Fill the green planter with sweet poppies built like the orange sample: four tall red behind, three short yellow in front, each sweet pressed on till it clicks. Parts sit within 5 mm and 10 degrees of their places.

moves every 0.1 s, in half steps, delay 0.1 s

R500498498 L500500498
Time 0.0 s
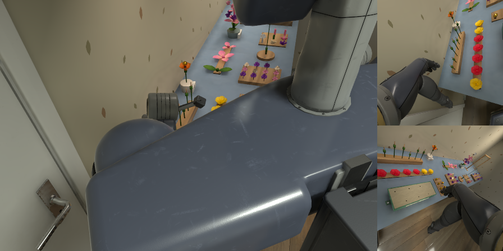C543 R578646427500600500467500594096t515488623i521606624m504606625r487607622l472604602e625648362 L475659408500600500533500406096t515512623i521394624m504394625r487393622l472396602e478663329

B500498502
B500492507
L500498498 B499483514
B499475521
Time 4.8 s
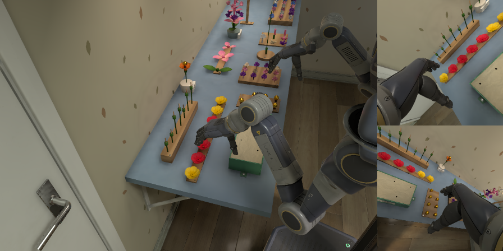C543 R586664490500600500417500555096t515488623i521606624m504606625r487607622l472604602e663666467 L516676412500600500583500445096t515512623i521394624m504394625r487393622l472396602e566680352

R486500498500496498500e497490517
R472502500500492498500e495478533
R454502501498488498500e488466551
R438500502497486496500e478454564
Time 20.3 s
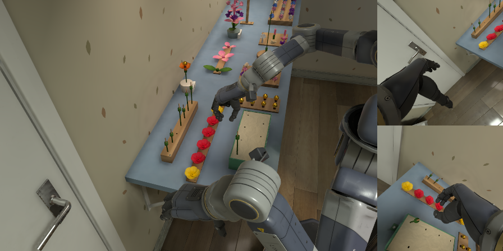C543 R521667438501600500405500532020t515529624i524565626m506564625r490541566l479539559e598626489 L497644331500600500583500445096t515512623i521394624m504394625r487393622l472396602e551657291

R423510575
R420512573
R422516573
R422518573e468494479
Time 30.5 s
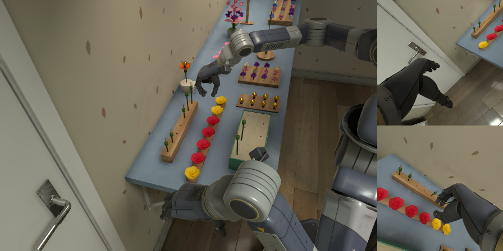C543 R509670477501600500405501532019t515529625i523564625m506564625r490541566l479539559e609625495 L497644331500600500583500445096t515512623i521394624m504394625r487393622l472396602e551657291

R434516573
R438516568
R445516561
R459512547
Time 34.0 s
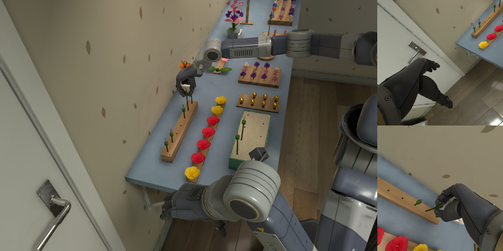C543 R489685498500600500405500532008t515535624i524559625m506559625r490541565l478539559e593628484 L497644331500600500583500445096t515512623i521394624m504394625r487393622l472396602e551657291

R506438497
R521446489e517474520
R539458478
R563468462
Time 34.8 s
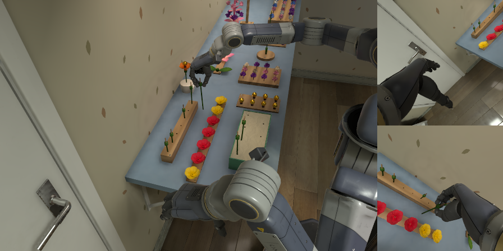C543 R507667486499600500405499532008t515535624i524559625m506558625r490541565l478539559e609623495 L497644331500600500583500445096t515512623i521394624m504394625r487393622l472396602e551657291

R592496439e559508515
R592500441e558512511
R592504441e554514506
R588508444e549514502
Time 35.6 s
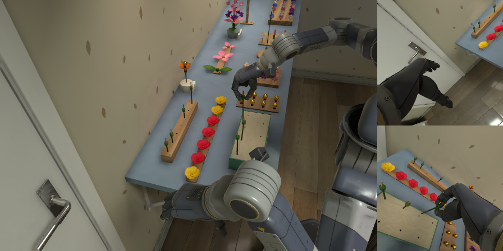C543 R544668463499600500405499533008t515535624i524559625m506558625r490541565l478539559e633628499 L497644331500600500583500445096t515512623i521394624m504394625r487393622l472396602e551657291

hold
hold
hold
hold
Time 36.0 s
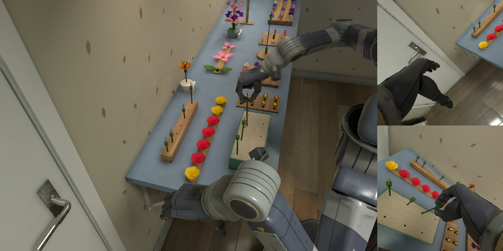C543 R546669461500600500405500532008t515535624i524559625m506558625r490541565l478539559e635629499 L497644331500600500583500445096t515512623i521394624m504394625r487393622l472396602e551657291

hold
R502498500
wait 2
R497504505
R493510509502500502500
R495512507
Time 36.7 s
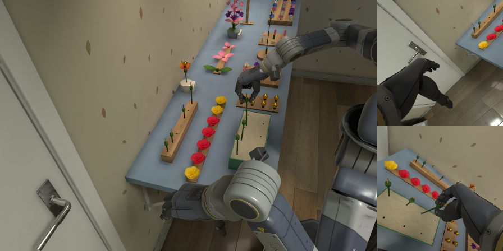C543 R545670462500600500405500532008t515535624i524559625m506558625r490541565l478539559e634629499 L497644331500600500583500445096t515512623i521394624m504394625r487393622l472396602e551657291

R500508502
R502508500
R502508500
hold
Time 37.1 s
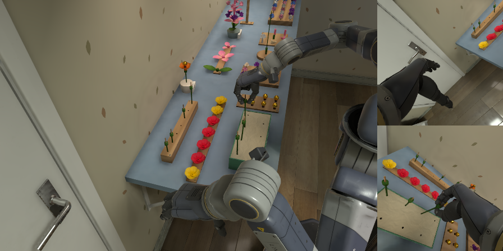C543 R545672463500600501405499532008t515535624i524559625m506558625r490541565l478539559e635631499 L497644331500600500583500445096t515512623i521394624m504394625r487393622l472396602e551657291

hold
hold
R505508495
R509520493
R511530492
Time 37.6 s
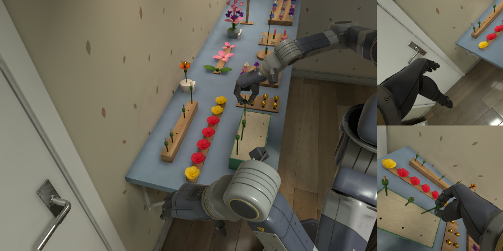C543 R545673462500600501405499532008t515535624i524559625m506558625r490541565l478539559e635632498 L497644331500600500583500445096t515512623i521394624m504394625r487393622l472396602e551657291

R509532493e510514496
R505526495e504508497
R504518499
Rt500501500
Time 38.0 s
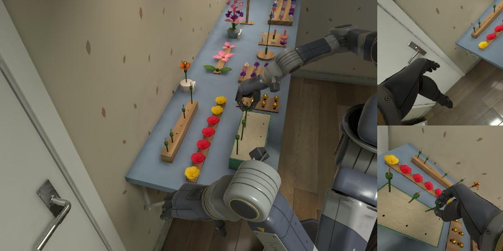C543 R546679461499600501405499532008t515535624i524559625m506558625r490541565l478539559e637635497 L497644331500600500583500445096t515512623i521394624m504394625r487393622l472396602e551657291

R502502500t500499500i500501500m500501500
R502500500t500498500i500503500m500503500
Rt500496500i500504500m500504500
Rt500496500i500505500m500505500
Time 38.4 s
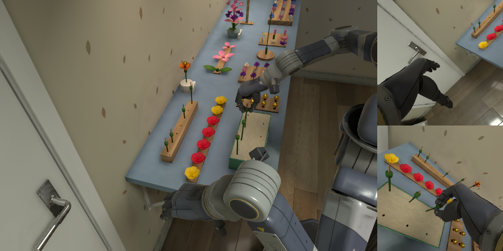C543 R546681461499600501405499532010t515534624i524560625m506559625r490541565l478539559e637635497 L497644331500600500583500445096t515512623i521394624m504394625r487393622l472396602e551657291

Ri500503500r500500501l500500501
Rt500498500
hold
Rl501500500
hold
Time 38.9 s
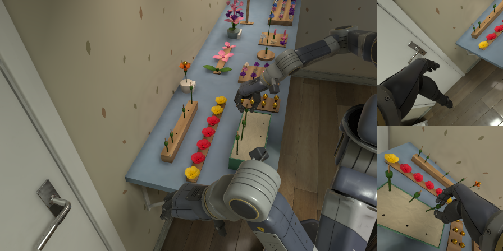C543 R546681461500600501405499532019t514530624i524564625m506564625r490540566l479539559e637635497 L497644331500600500583500445096t515512623i521394624m504394625r487393622l472396602e551657291

hold
R502480500
R502460500
R502448500
R499446504
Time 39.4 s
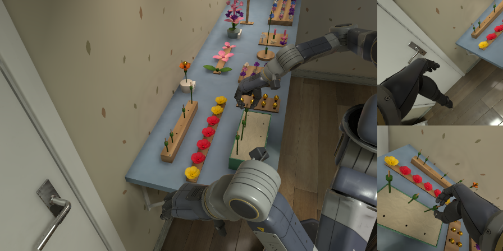C543 R546675461500600501405499532019t514530624i524564625m506564625r490540566l479539559e636633498 L497644331500600500583500445096t515512623i521394624m504394625r487393622l472396602e551657291

R481458519e483470509
R461474536e479474507
R440488558e474484504
R426498570e464488500
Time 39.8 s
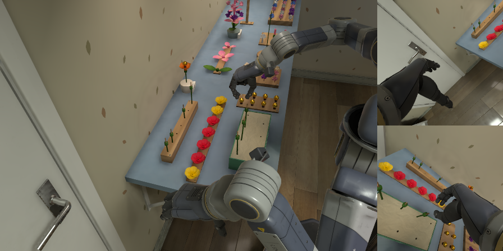C543 R540667467500600501405499532019t514530624i524564625m506564625r490540566l479539559e633628500 L497644331500600500583500445096t515512623i521394624m504394625r487393622l472396602e551657291

R423504575e457490497
R423508575e455492495
R423512577e450496492
R421514577e443498487
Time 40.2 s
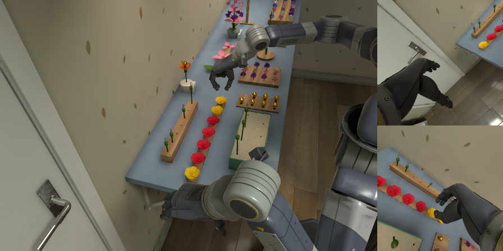C543 R522669483500600500405500532019t514530624i524564625m506564625r490540566l479539559e624625499 L497644331500600500583500445096t515512623i521394624m504394625r487393622l472396602e551657291

R421516575500500500500e436498482
R423518575e430498477
R426518572e429500471
R433518565e428494467
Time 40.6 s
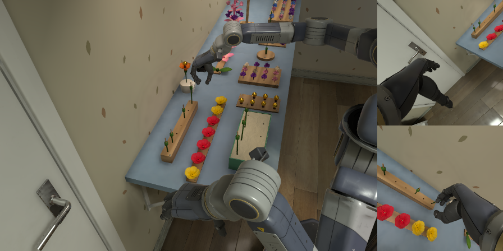C543 R504672500501600500405501532019t514530624i524564625m506564625r490540566l479539559e610624495 L497644331500600500583500445096t515512623i521394624m504394625r487393622l472396602e551657291

R451514548
R469510533
R486506516
hold
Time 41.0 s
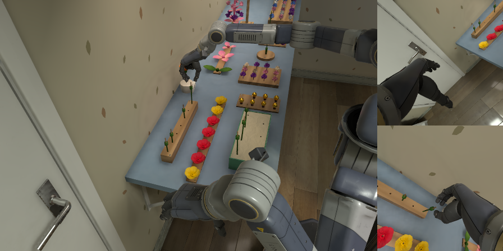C543 R494675509501600500405501532019t514530624i524564625m506564625r490540566l479539559e597623489 L497644331500600500583500445096t515512623i521394624m504394625r487393622l472396602e551657291

hold
hold
hold
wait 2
R502510500
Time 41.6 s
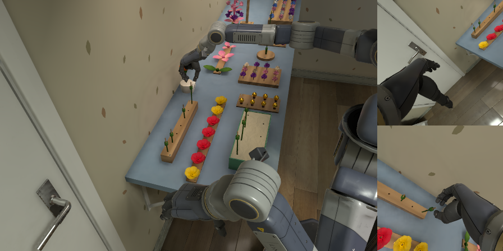C543 R494675509500600500405500532019t514530624i524564625m506564625r490540566l479539559e596623488 L497644331500600500583500445096t515512623i521394624m504394625r487393622l472396602e551657291

R502526500
R504538499
R504542499
R504534499
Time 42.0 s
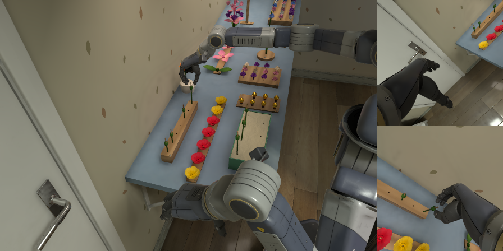C543 R494681509500600500405500532019t514530624i524564625m506564625r490540566l479539559e596626487 L497644331500600500583500445096t515512623i521394624m504394625r487393622l472396602e551657291

R504522497
R504510499
hold
hold
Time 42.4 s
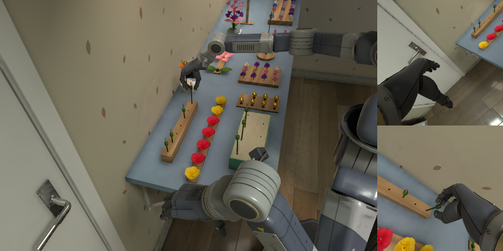C543 R494686509500600500405500532019t514530624i524564625m506564625r490540566l479539559e596629486 L497644331500600500583500445096t515512623i521394624m504394625r487393622l472396602e551657291

Rt501504500i500496500m500495500
Rt501505500i500495500
Ri500495500m500495500
Rt500504500i500494500m500494500
Rt500504500i500494500m500495500
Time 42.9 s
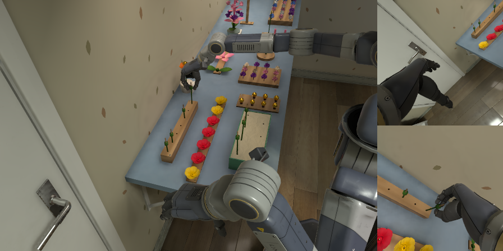C543 R494686509500600500405500532011t515534624i524560626m506559626r490540566l479539559e596629486 L497644331500600500583500445096t515512623i521394624m504394625r487393622l472396602e551657291

Rt500499500i500499500m500494500
Rt500502499i499498499m500499499
hold
Rr500500499l500500499
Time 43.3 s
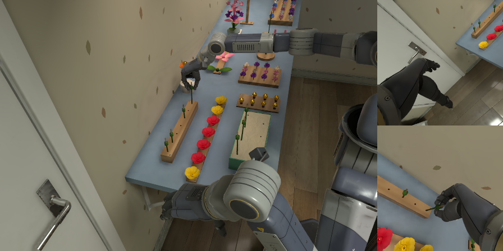C543 R494686509500600501405500532008t515533625i524557626m506555626r490540566l479539559e596629486 L497644331500600500583500445096t515512623i521394624m504394625r487393622l472396602e551657291

hold
hold
R502480500
R502460500
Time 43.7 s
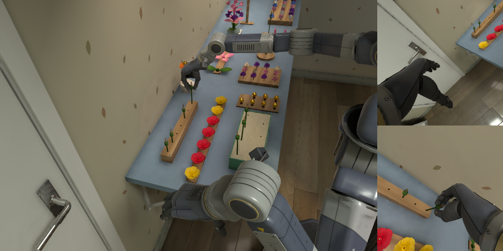C543 R494686509500600500405500532007t515534624i524557626m506556625r490540565l479539558e596629486 L497644331500600500583500445096t515512623i521394624m504394625r487393622l472396602e551657291

R502446500
R506440497e504468512
R521446491
R540458482
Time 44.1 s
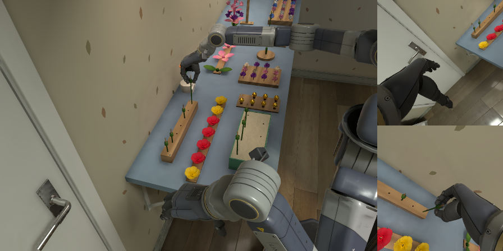C543 R494676509500600501405500532007t515534624i524557626m506556625r490540565l479539558e597624488 L497644331500600500583500445096t515512623i521394624m504394625r487393622l472396602e551657291

R564470468
R582476457498500500500
R592482451e584504531
R596486451e583500526
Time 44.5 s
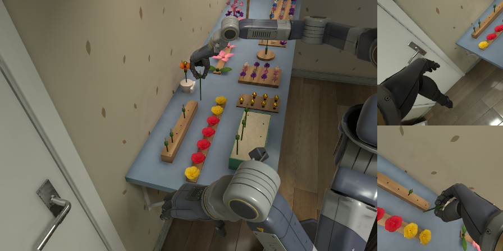C543 R504669504500600501405500532007t515534624i524557626m506556625r490540565l479539558e611623496 L497644331500600500583500445096t515512623i521394624m504394625r487393622l472396602e551657291

R595492449e582506518
R595496449e578512510
R595500449e578512504
R596504451e575514498
